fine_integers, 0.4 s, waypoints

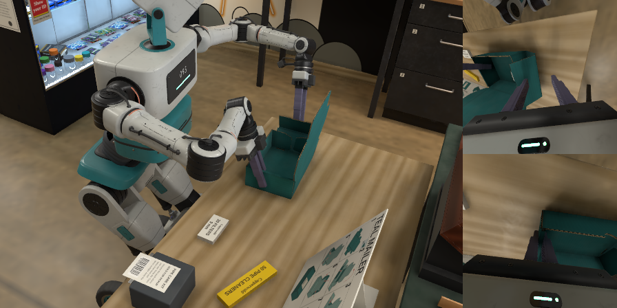R 428 -38 34, 37 -4 -93, 10 100 0, 9. L 467 286 85, 12 -50 -86, 8 87 -49, 61. Base. Camera 648 -1098 939, -24 77 -60, 95 32 4
42826,-3757,3390,1357,27529,-311,882,46660,28583,8490,733,29000,-7719,6136,0,0,0

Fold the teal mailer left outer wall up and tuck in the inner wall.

42827,-3641,2993,1410,27534,-269,44,45741,23883,8893,35,27287,-7513,6157,-7,-4,1
